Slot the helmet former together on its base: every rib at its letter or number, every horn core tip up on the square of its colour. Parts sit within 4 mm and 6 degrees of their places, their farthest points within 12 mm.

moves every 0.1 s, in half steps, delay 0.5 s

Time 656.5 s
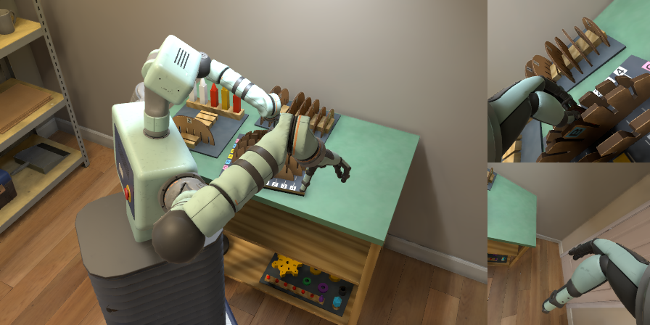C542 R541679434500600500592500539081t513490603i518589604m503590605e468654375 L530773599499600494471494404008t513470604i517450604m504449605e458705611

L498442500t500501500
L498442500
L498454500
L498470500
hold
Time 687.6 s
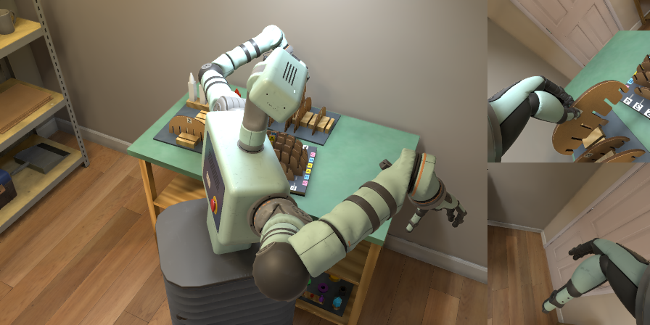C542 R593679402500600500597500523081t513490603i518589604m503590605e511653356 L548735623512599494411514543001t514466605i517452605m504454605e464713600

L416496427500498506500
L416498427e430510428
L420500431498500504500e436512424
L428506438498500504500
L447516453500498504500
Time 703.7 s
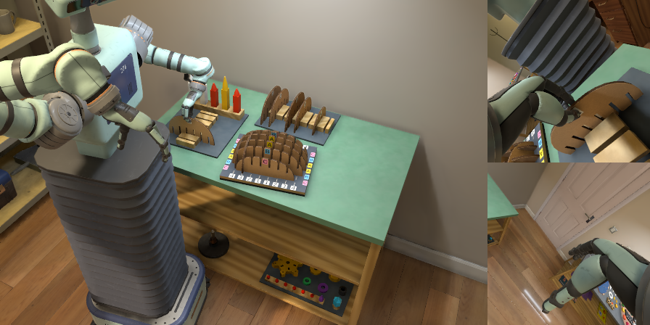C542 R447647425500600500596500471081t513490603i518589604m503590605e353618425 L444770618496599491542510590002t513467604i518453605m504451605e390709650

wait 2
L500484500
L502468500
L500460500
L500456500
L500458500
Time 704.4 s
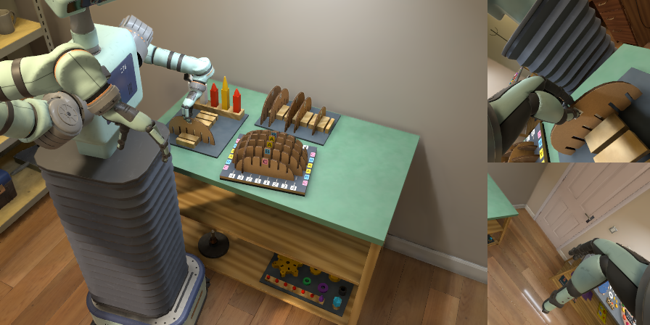C542 R447647425500600500596500471081t513490603i518589604m503590605e353618425 L444769618496599491542510590001t513466604i517452605m502452606e390709650

L500466500
L502480498
hold
hold
hold
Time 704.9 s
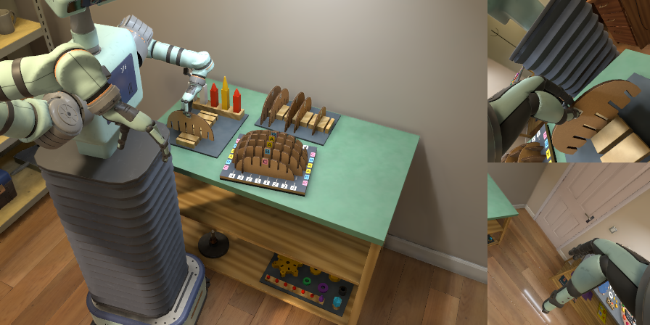C542 R447647425500600500596500471081t513490603i518589604m503590605e353618425 L444761618496599491542510590001t513466604i517452605m502453606e390702654

L514484497500490500500
L532472494500480500500
L547470491500472500500e514506501
L555472487500466500500
L559476486500464498500
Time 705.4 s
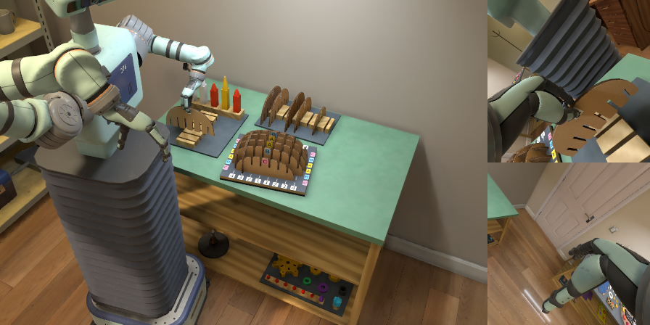C542 R447647425500600500596500471081t513490603i518589604m503590605e353618425 L444758618496599491542510590001t513466604i517452605m502453606e390700655

L557478485500464498500
L557478485500464498500
L557478483500464498500
L555478481500464498500
L553480479500464498500e517522491
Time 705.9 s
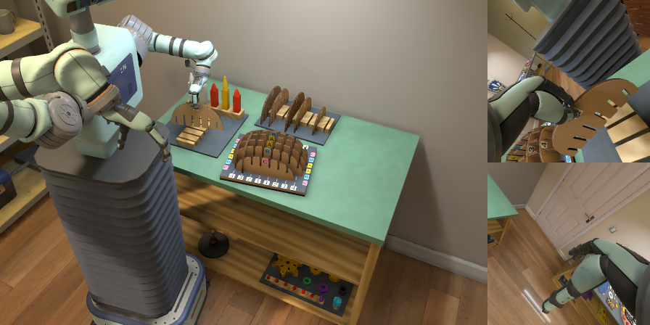C542 R447647425500600500596500471081t513490603i518589604m503590605e352618425 L453752616497599490524510597001t513466604i517452605m502453606e393701655

L553480477500464498500
L552480475500464498500
L550480475500464498500
L550480473500464498500
L548478469500464498500
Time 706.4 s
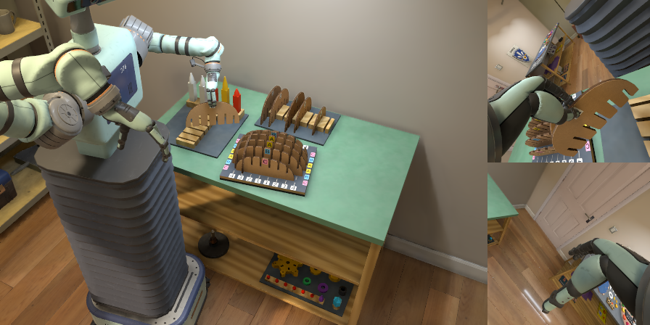C542 R447647425500600500596500471081t513490603i518589604m503590605e353618425 L469747612501600490490510599001t513466604i517452605m502453606e399704655

L546478467500464498500e533518490
L546480465500464498500e535522488
L546480463500464498500e541518488
L544480463500464498500e547516487
L542480460500464498500e551518483
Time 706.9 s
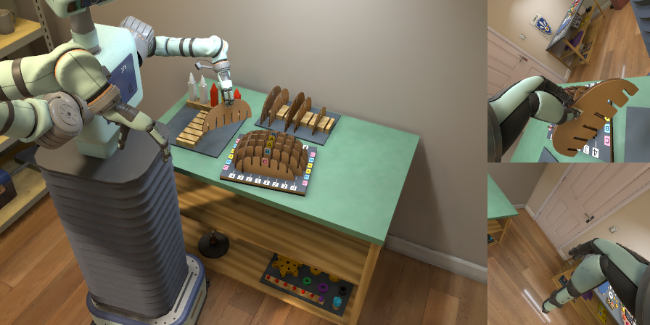C542 R447647425500600500596500471081t513490603i518589604m503590605e353618425 L484742605505600492457510590001t513466604i517452605m502453606e406708654

L543480458500464500500e555520477
L543480458500464500500
L538484460500466500500
L534490462500468498500
L528496470500474498500
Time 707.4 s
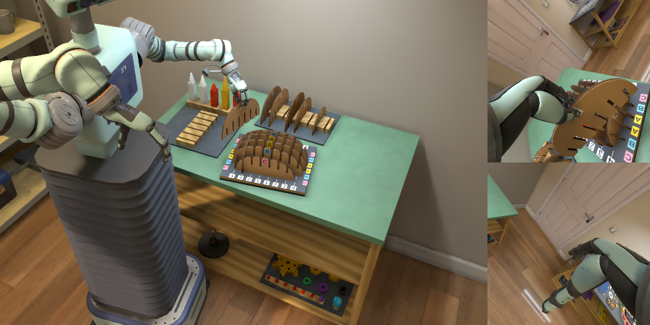C542 R447647425500600500596500471081t513490603i518589604m503590605e353618425 L498737595509600495427510568001t513466604i517452605m502453606e420714650

L519504479500482500500
L509512490
L500518498
L498512500500500498500
hold
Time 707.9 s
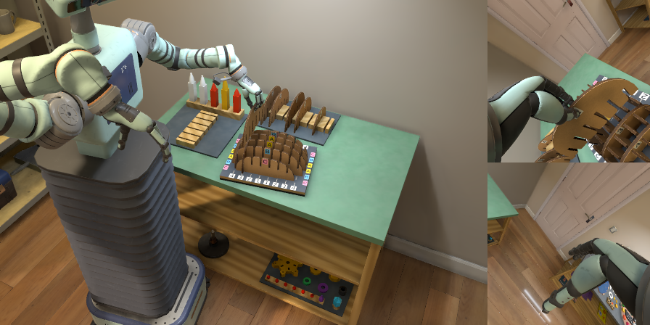C542 R447647425500600500596500471081t513490603i518589604m503590605e353618425 L509734584510599499410510542001t513466604i517452605m502453606e435719641

hold
hold
L498500502
L498506504500502500500
L498516502
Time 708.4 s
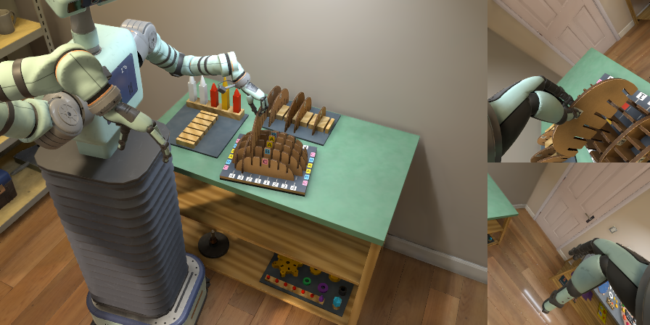C542 R447647425500600500596500471081t513490603i518589604m503590605e353618425 L511737582510599499407510536001t513466604i517452605m502453606e435721639

L498526500
L498540500
L498554502
L498550502
L500536500
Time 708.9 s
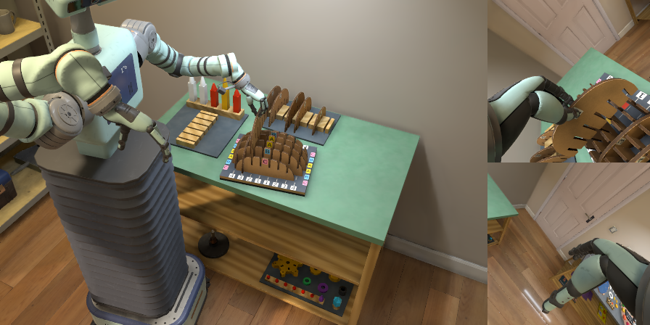C542 R447647425500600500596500471081t513490603i518589604m503590605e353618425 L511739582510599499408510537001t513466604i517452605m502453606e434721639

L500526500e487514489
L500520502
L500516502
L498514500
L498510500
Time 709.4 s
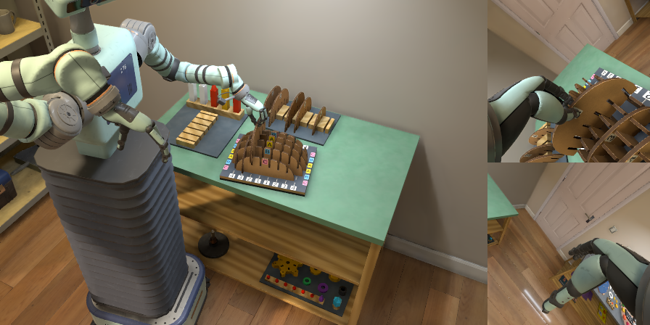C542 R447647425500600500596500471081t513490603i518589604m503590605e353618425 L510750582511599499408510537000t513466604i517452605m502453606e429725637

hold
hold
L500498502
L500500502
L500516502
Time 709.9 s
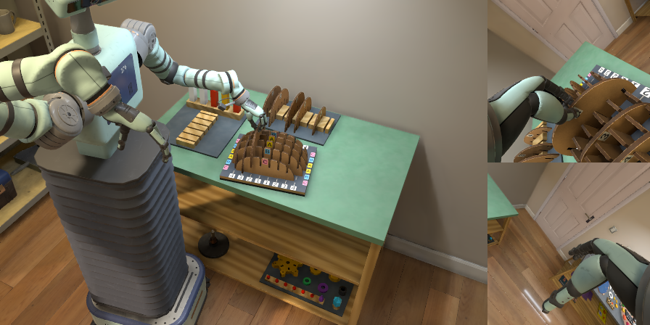C542 R447647425500600500596500471081t513490603i518589604m503590605e353618425 L510755582511599499408510537000t513465604i517452605m502453606e427727635

L500534500
L498542502
L498542502
L498536502t501496498m502500499
L498526502t501493497i500508497
Lt502491496m502500499
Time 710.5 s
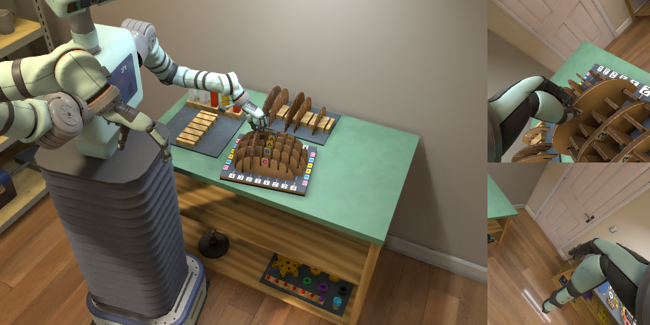C542 R447647425500600500596500471081t513490603i518589604m503590605e353618425 L511759582511599499408510537000t513465604i517452605m502453606e426728634

L498504502t502487494m501501498
Lt502485493m501503498
Lt501483492m500505497
Lt501488495i500505498m500505498
L502500498t500496499i500502500m500502500
